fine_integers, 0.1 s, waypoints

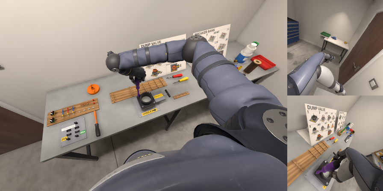R 521 -156 1116, -2 -2 -100, 20 -98 2, 20, tips 16 27 124, 24 65 125, 5 58 124, -10 43 56, -22 42 51. L 399 404 1463, 74 40 -54, 48 -88 0, 96, tips 15 12 123, 21 -106 124, 4 -106 125, -13 -107 122, -28 -104 102. Base. Head -22 57. Camera 115 -27 1614, 50 -21 -84, -38 -92 0
52107,-15572,111643,31070,3122,-304,1970,1552,2668,12410,2410,6456,12534,525,5821,12404,-1038,4265,5599,-2190,4167,5113,39880,40360,146298,-24868,-6334,-13573,9600,1505,1199,12309,2109,-10568,12423,399,-10622,12529,-1252,-10690,12154,-2811,-10441,10220,0,0,0,-3898,10000

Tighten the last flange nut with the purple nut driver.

52353,-15676,111958,29160,11252,-148,507,1751,5069,11711,2134,4635,11910,530,5268,12149,-1011,4224,5606,-2123,4081,5143,39812,40383,146311,-24864,-6340,-13585,9600,1505,1199,12309,2109,-10568,12423,399,-10622,12529,-1252,-10690,12154,-2811,-10441,10220,1,6,0,-3877,9980
